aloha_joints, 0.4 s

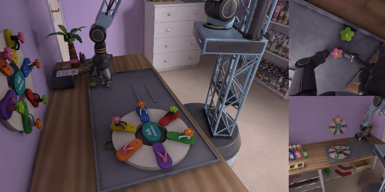R joints -25 50 -6 100 9 30 64, 699 234 31, 0 0 -100, 63 -77 1, 44, tips 0 -35 176, 30 125 157, 0 32 178, -30 122 159. Torso joints 518. Camera 417 1153 579, 5 -82 -57, -100 -6 1
[-0.429, 0.879, -0.103, 1.740, 0.150, 0.526, 1.117, 0.29, 0.000, -0.035, 0.176, 0.030, 0.125, 0.157, 0.000, 0.032, 0.178, -0.030, 0.122, 0.159, 0.518]

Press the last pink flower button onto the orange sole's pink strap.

[-0.429, 0.879, -0.103, 1.740, 0.150, 0.526, 1.117, 0.11, 0.000, -0.020, 0.176, 0.030, 0.124, 0.156, 0.000, 0.017, 0.178, -0.030, 0.125, 0.157, 0.518]
